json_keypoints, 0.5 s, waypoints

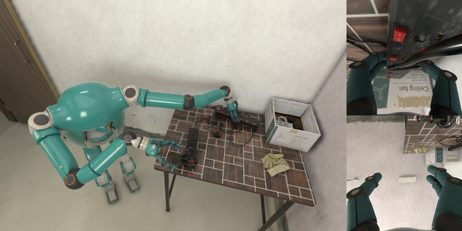R 532 268 220, 60 71 -38, -76 65 1, 99, tips 0 -58 146, 12 57 147, -12 58 147. L 367 887 46, 39 38 -84, -66 75 3, 64, tips 0 38 145, 12 -41 147, -12 -46 146. Camera 977 -9 972, -63 37 -68, 51 86 0
{"right": {"points": [460.7, 182.6, 265.2, 577.4, 229.3, 219.2, 486.8, 305.9, 220.1], "thumb": [0.0, -58.4, 145.7], "index": [11.5, 57.0, 147.0], "middle": [-11.5, 57.6, 147.0]}, "left": {"points": [319.8, 841.4, 146.4, 339.3, 918.5, 47.1, 394.5, 854.9, 44.3], "thumb": [0.0, 37.8, 145.1], "index": [11.5, -41.2, 146.6], "middle": [-11.5, -45.8, 146.5]}}

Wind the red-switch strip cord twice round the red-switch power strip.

{"right": {"points": [460.5, 181.9, 265.3, 577.3, 228.6, 219.4, 486.6, 305.3, 220.4], "thumb": [0.0, -58.1, 145.5], "index": [11.5, 57.3, 146.9], "middle": [-11.5, 57.9, 146.9]}, "left": {"points": [317.6, 846.0, 131.5, 341.4, 916.9, 31.4, 387.0, 864.3, 29.1], "thumb": [0.0, 7.4, 136.4], "index": [11.5, -15.4, 141.6], "middle": [-11.5, -20.1, 143.5]}}
